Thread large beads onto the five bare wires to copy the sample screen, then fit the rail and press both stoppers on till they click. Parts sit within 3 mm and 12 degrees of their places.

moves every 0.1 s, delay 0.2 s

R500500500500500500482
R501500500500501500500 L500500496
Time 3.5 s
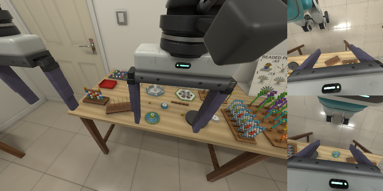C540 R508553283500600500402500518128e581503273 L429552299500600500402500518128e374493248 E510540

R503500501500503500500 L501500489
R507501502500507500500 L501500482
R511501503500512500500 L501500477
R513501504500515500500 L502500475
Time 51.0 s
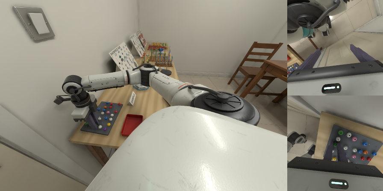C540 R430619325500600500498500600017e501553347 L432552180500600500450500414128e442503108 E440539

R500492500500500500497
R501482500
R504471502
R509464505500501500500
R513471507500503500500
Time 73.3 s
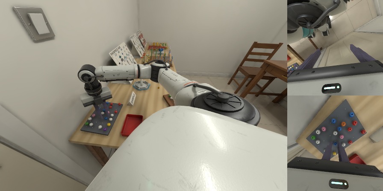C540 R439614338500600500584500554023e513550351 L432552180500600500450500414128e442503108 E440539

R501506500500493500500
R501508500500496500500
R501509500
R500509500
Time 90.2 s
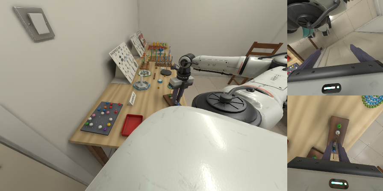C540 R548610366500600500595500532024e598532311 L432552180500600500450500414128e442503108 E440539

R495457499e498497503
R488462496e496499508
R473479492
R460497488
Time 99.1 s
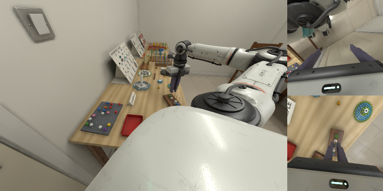C540 R544599378500600500595500532016e592531321 L432553180500600500450500414128e442503108 E440539

R500522501
R500524500e499504502
R500519500501500500500
R500511500
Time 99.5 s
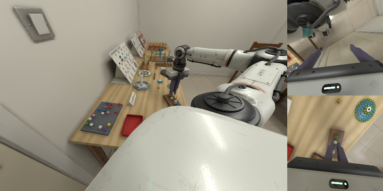C540 R544605379500600499595500532016e592531321 L432553180500600500450500414128e442503108 E440539

R500505500
hold
hold
hold
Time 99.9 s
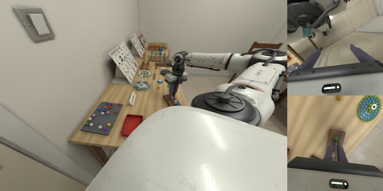C540 R544611379500600500595500532016e592532321 L432553180500600500450500414128e442503108 E440539

R500500500500500500510
R500500500500500500508
hold
hold
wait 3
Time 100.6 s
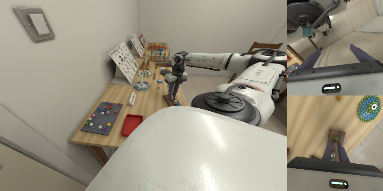C540 R544612379500600500595500532024e592532321 L432553180500600500450500414128e442503108 E440539

hold
R500492500
R500481500
R500467500
R499457500e500501500
R493456498
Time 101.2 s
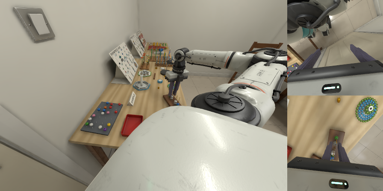C540 R544605379500600500595500532024e592532321 L432553180500600500450500414128e442503108 E440539

R483463496499501500500
R468481494499504500500
R455499492500506500500
R449507490500507500500
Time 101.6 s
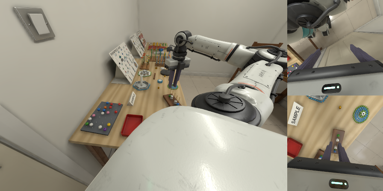C540 R539588378500600500595500531024e591531323 L432552180500600500450500414128e442503108 E440539

R448509490500507500500
R448509490500506500500
R449509490499506500500
R449508490499506500500
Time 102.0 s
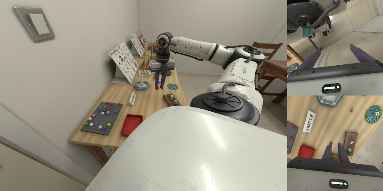C540 R516591373500600501598500521024e582533333 L432552180500600500450500414128e442503108 E440539

R448508490500506501500
R449509490501506501500
R449509490500507500500
R448508490500507500500
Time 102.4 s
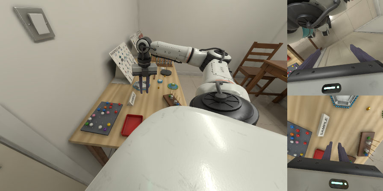C540 R493595369500600500599500511024e566538344 L432552180500600500450500414128e442503108 E440539

R448508490501506501500e456510512
R449508490501506501500e454506509
R449509490500506500500
R449509491500506500500
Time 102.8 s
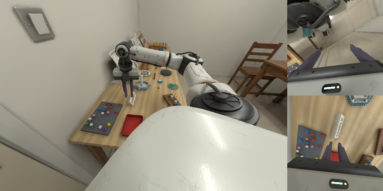C540 R470598364500600500600500501024e546544351 L432552180500600500450500414128e442503108 E440539

R449509490500506501500
R449508490501506501500
R449509491501506501500
R450511491500507501500
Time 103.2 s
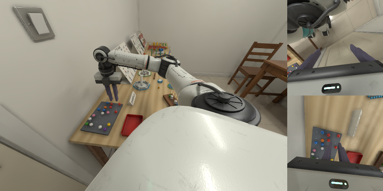C540 R447602360501600499600499491024e523547353 L432552180500600500450500414128e442503108 E440539

R455513491500507501500
R467517494501504501500
R481519497
R492514499
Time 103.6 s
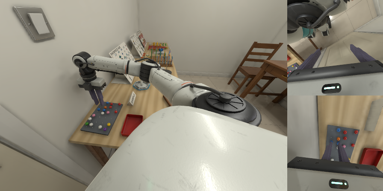C540 R426607356501600499598499481024e502549347 L432552180500600500450500414128e442503108 E440539

R498507501
R500503501
hold
hold
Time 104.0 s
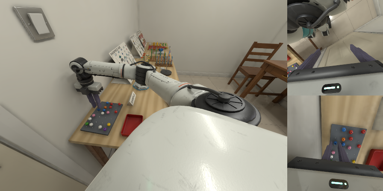C540 R423612355500600500598500481024e497551345 L432552180500600500450500414128e442503108 E440539

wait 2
R500503499
R501507499
R501511500
R500512501
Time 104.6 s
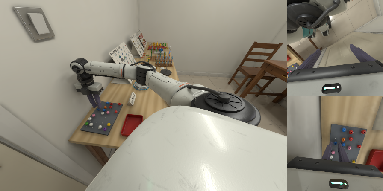C540 R423613355500600500598500481024e497551345 L432552180500600500450500414128e442503108 E440539

R499509500
R500506500
R500503500
hold
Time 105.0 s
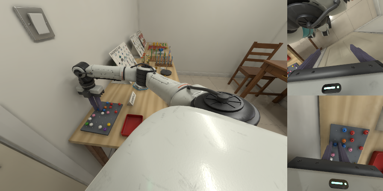C540 R423618355500600500598500481024e498553345 L432552180500600500450500414128e442503108 E440539

R500500500500500500490
hold
hold
hold
hold
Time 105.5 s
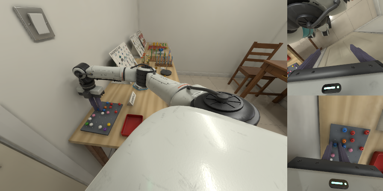C540 R423618355500600500598500481024e498553345 L432552180500600500450500414128e442503108 E440539

hold
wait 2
R500492500
R501482500
R506469501
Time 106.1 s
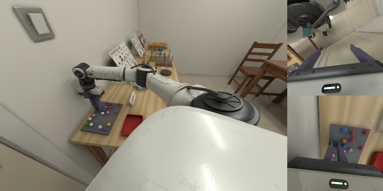C540 R423618355500600500598500481016e498553345 L432552180500600500450500414128e442503108 E440539

R514461503
R529467507500497500500
R542478510500494500500
R549487512499493499500
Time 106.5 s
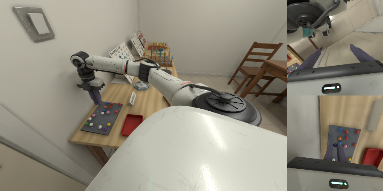C540 R428604356499600501598501482016e501548347 L432552180500600500450500414128e442503108 E440539

R551491512499493499500
R551493512499493499500
R551493511499494499500
R551493512500494499500
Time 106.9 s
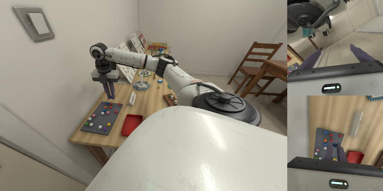C540 R449598361499600501600501492016e520546352 L432552180500600500450500414128e442503108 E440539

R551493512500493500500
R551493511499493500500
R550492512499494499500
R550492512500494499500
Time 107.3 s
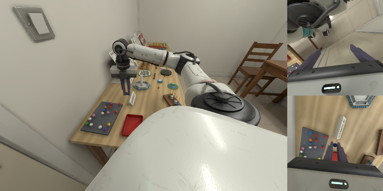C540 R472595367499600501600501502016e542543352 L432552180500600500450500414128e442503108 E440539

R551493512500494499500
R551492512499494499500
R550492512499494500500
R550493512500494500500
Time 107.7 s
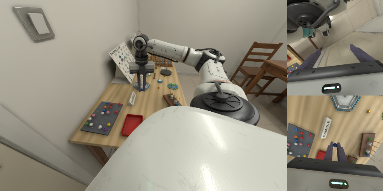C540 R495591372500600500599500512016e562539346 L432552180500600500450500414128e442503108 E440539

R551493512500494499500e530494479
R551492512500494499500
R550492512500493500500
R549494511500492500500
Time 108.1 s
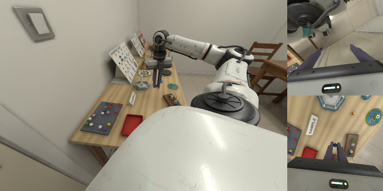C540 R518588377500600500598500521016e577534337 L432552180500600500450500414128e442503108 E440539

R547497511500493499500
R535504509500496499500
R522510506
R511510503
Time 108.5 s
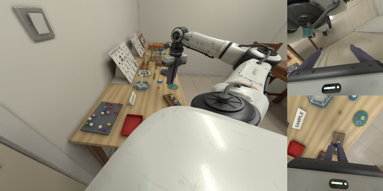C540 R539586382500600500595500532016e587532327 L432552180500600500450500414128e442503108 E440539

R503506501
Re500504501
hold
hold
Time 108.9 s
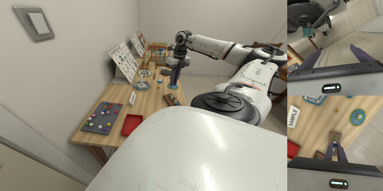C540 R543590383500600500595500532016e589531325 L432552180500600500450500414128e442503108 E440539

hold
hold
R499505502
R498510504
R499512503
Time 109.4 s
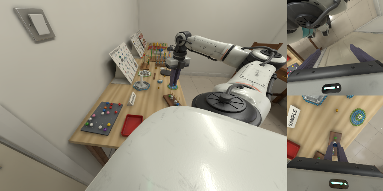C540 R543590383500600500595500532016e589533325 L432553180500600500450500414128e442503108 E440539

R499511501
R500510500
R500511501
R500518500
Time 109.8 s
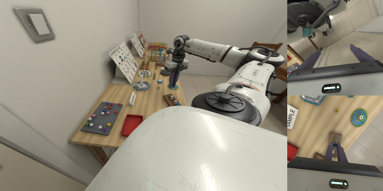C540 R542595384500600500595500532016e589533326 L432553180500600500450500414128e442503108 E440539

R500525500
R500527500
R500525500
R500519500e501504499
